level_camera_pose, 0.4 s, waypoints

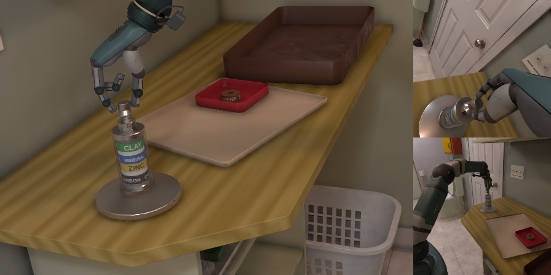R -180 375 985, 0 100 0, -99 0 -13, 13, tips 10 26 125, 21 64 126, 6 44 77. Base. Camera 565, -4 42 91, 100 10 0
R455594496500600500401500487013t500500500i500500500m500500500 B500500500

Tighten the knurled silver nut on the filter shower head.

R455594496500600500401500488000t496514499i505487498m500500498
